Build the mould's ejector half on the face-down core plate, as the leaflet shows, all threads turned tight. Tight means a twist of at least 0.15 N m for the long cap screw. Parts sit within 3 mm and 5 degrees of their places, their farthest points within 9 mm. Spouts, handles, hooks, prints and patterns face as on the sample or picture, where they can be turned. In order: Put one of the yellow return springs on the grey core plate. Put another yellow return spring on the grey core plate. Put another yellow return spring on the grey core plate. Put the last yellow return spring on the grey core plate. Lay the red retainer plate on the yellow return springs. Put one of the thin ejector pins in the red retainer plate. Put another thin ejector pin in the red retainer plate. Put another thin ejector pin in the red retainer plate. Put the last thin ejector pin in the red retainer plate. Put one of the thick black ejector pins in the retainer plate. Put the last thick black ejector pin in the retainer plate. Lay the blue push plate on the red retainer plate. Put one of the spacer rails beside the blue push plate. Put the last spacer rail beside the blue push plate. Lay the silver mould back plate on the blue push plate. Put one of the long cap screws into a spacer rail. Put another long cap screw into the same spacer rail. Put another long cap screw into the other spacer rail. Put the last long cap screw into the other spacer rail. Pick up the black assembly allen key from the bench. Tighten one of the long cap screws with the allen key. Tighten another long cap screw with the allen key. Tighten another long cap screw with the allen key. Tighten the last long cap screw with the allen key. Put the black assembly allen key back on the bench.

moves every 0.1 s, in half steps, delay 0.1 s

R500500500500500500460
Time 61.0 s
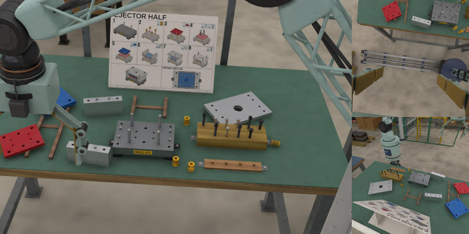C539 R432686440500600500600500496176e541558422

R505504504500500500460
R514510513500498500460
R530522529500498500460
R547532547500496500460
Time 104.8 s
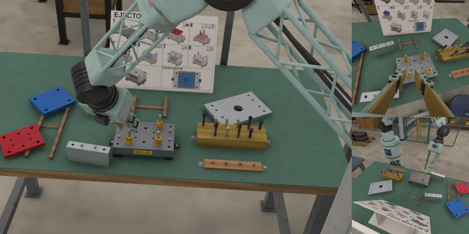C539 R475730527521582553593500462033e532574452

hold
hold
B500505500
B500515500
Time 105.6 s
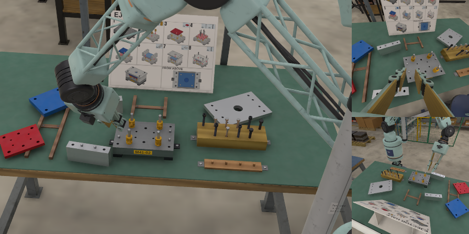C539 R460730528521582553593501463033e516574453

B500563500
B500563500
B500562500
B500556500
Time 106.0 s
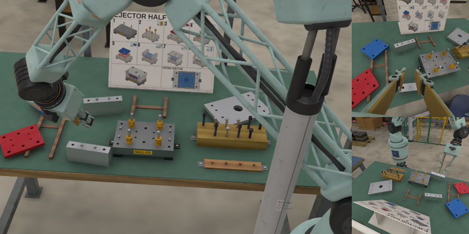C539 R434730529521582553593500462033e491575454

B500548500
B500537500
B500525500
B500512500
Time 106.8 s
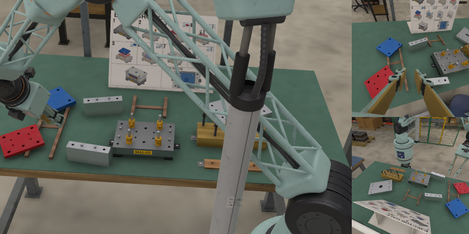C539 R417730529522582553593500462033e474575454

hold
R496502500496498498540
R490506503493494495540
R478514506486490492540
R470518508481484488540
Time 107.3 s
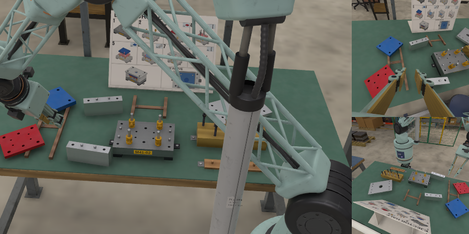C539 R415731530522583551594497465046e473576456

R462522510476480486540
R460524511473478485540
R460526514471476489540
R459524512470474492540
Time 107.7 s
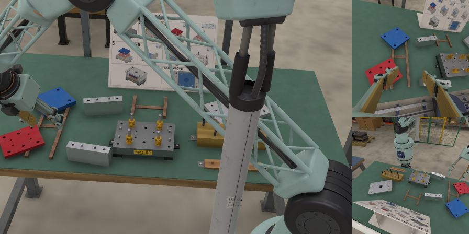C539 R408735532525589539596481480103e468585463

R459522512470472496538
R459524512471472498500
R457526513472472500500
R458526510471472502500
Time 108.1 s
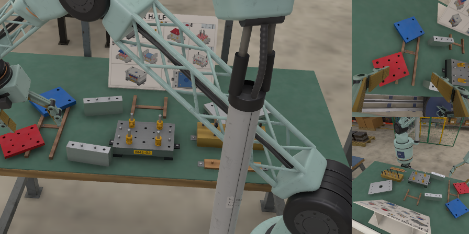C539 R399740534524594525597475503148e465594470

R456526511473470506500
R459524512475470509500
R460522511476472511500
R465522511479474512500
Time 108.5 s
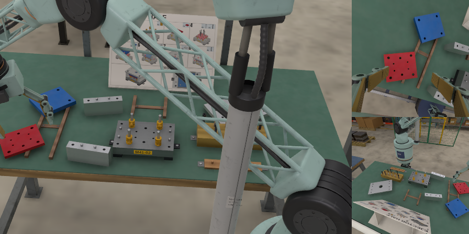C539 R390745536518598511594480528148e464603478

R469518511483478510500
R476514507486482508500
R485510506491488508500
R490506503494494506500
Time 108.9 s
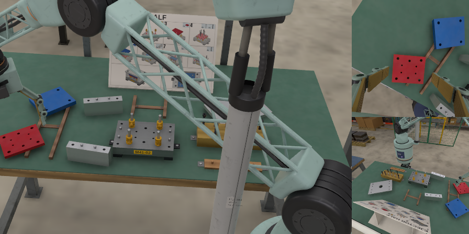C539 R384749538513599502589488544148e463609483

R496502500498498504500
hold
hold
hold
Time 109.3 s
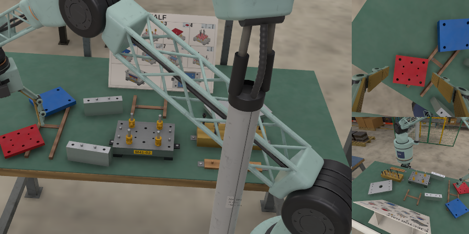C539 R384749538511599500589491546148e463609484

hold
R502512499
R502524499
R504542500498500501500
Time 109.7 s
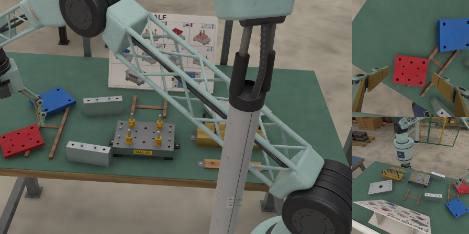C539 R384751538510599500589491545148e463610484

R504548500
R504542500
R503526498
R503510501
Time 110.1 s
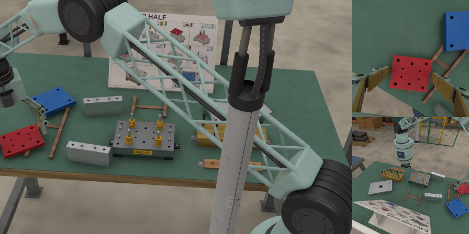C539 R385759537510599499589491546148e462613485

hold
R500500500
hold
hold
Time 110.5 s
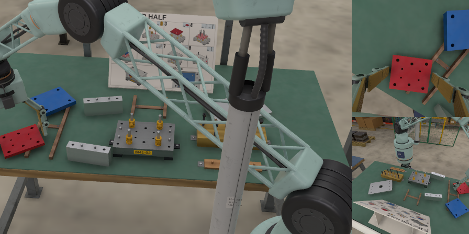C539 R385760538510600499589492546148e462613485

hold
R500500500500500500472
hold
hold
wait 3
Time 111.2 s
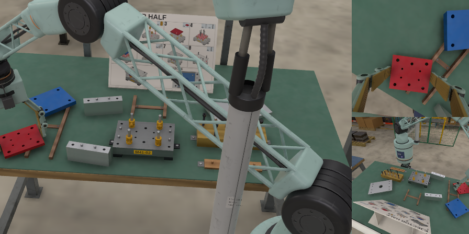C539 R385760538510600499589492546131e462613485

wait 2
R500492500
R500478500
R503450501500502500500
R508422502501506502500
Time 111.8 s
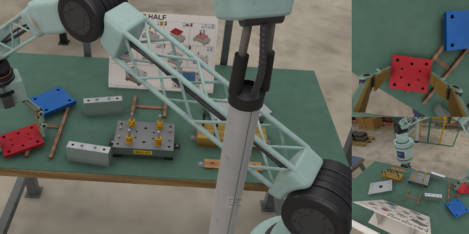C539 R385757538510600499589492545131e463611485

R526408501501510502500
R552410503501512502500
R580432503498514501500
R599454504498514501500
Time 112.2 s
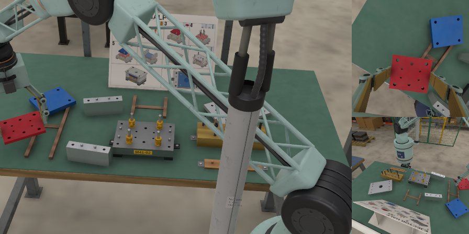C539 R392741538507600501592493539131e473593483

R608476503498514501500
R610484504499514498500
R611488506499514498500
R613488505498514497500
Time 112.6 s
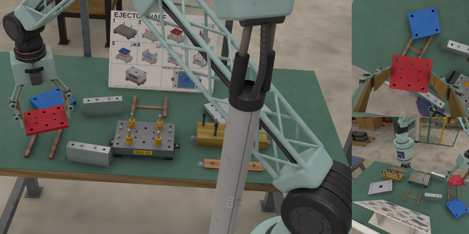C539 R414736539505600500595496529131e487578483

R612486503499514498500
R610486504499514498500
R612488503499514498500
R613488505499514498500
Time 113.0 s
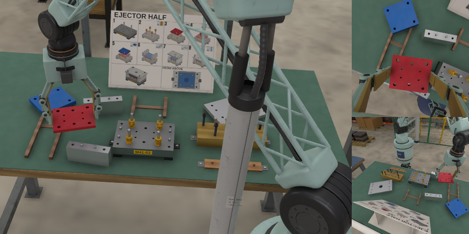C539 R437734540503600500598497520131e501566484

R613488505499514498500
R611486506499514498500
R611488506499514498500
R611490506499514498500
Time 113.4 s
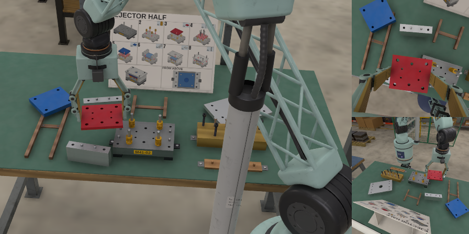C539 R460732541501600500600499510131e515557485

R606488504499514498500
R596490503499514498500
R582492502499510498500
R565496502501508497500
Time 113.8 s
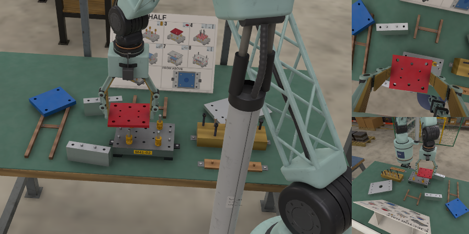C539 R481730541499600500600501500131e527551486

R543502503501506497500
R522508502
R506512503
hold
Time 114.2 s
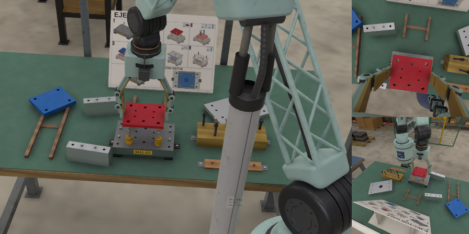C539 R489731542500600500600500496131e530551487

hold
hold
hold
hold
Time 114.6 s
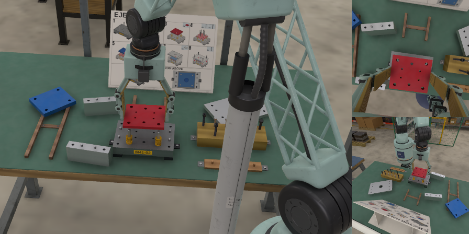C539 R489732542500600500600500497131e529551487

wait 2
R500504500500502500500
R502510499
R501516497501500502500
R501516497
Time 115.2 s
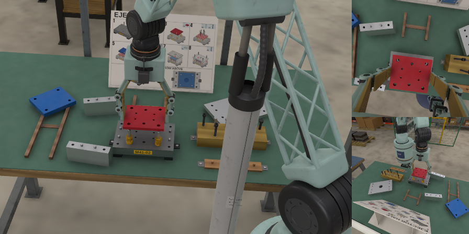C539 R489734542500600500600500496131e529552488

R502518499
R500520500
R500526500
R500532500
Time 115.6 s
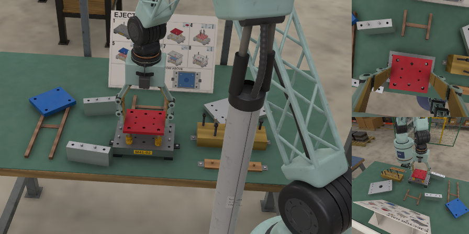C539 R489739542499600500600501496131e527554491

R500530500
R500520500
R500508500
hold
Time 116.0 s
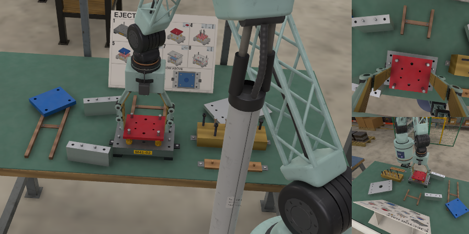C539 R489744542499600500600501496131e525557493

R500500500
hold
R500502500500500500516
hold
hold
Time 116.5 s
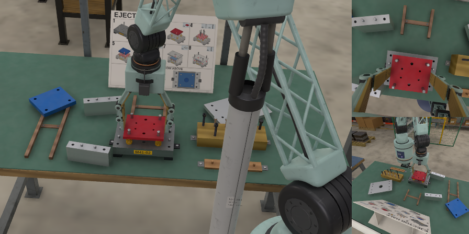C539 R489744542499600500600501496142e525557494

hold
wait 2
R500498500
R500490500
R500480500
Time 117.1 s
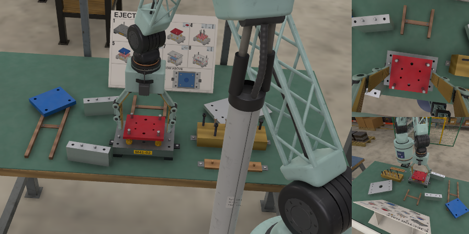C539 R489743542499600500600501496148e525557493

R502466499
R500458500
R500462500
R500478500
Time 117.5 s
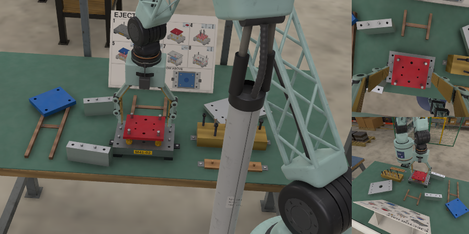C539 R489736541499600501600501496148e528552489

R500492500
hold
hold
hold
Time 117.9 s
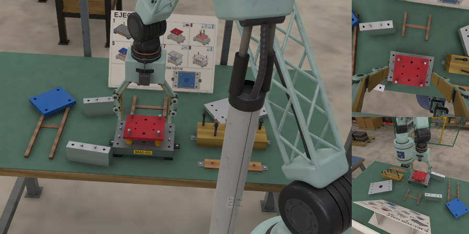C539 R489735542499600500600501496148e529552488

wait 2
R502488499500502500460
R507476501500504500460
R526468506500504500460
R548474512500506500460
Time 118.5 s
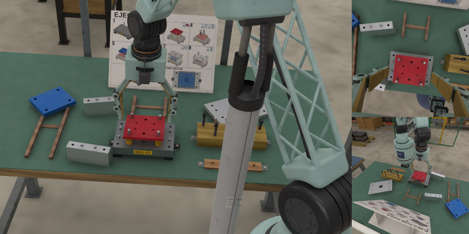C539 R490731542499600500600501494135e531549486

R577488518500508500460
R598500523500510500460
R612508526499512498460
R614508527499512498460
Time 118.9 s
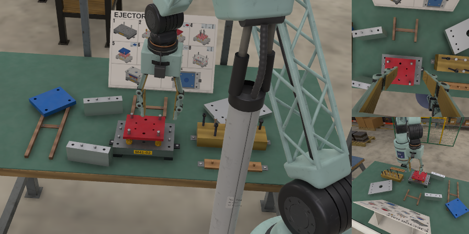C539 R507730545499600500599501489079e543547489

R613506525501512497460
R613508525501510497464
R613508525500510496500
R613508525500512496500
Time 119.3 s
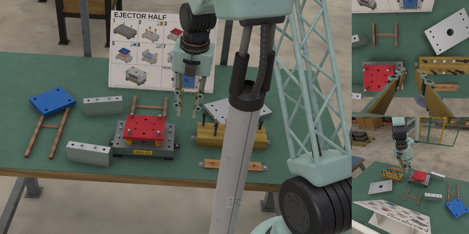C539 R527731550498600500598502482028e553546493

R606506525500512496500
R601506523502510495500
R584506519502508495500
R566504515502506495500
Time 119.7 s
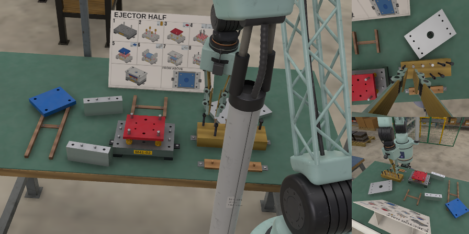C539 R551732556498600500596502473021e568546498

R543502510500504496500
R526502506
R511502503
hold
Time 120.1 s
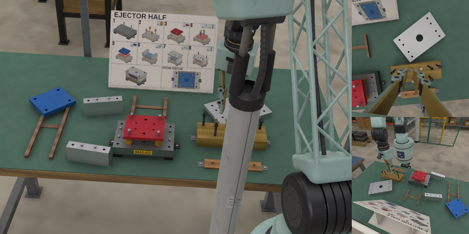C539 R560733557499600499596501471021e571546499

R500500500
hold
hold
hold
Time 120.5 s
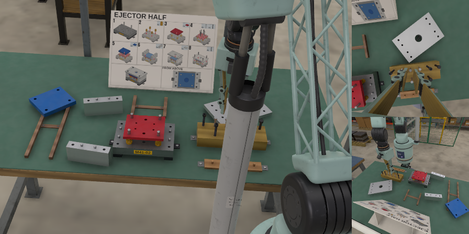C539 R560733557500600500596500471021e571546499

R500508500
R500520500
R498534501
R499538503
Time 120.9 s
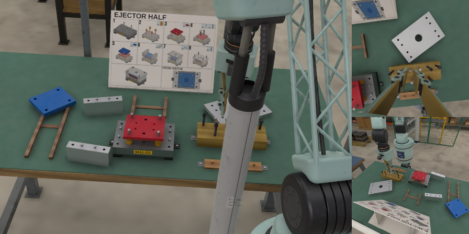C539 R560737557500600500596500471021e570549502

R501532502
R502520499
hold
R500502500
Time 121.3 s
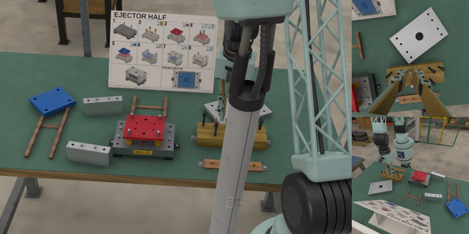C539 R560741558500600500596500471021e570551506

hold
hold
R500500500500502500479
hold
hold
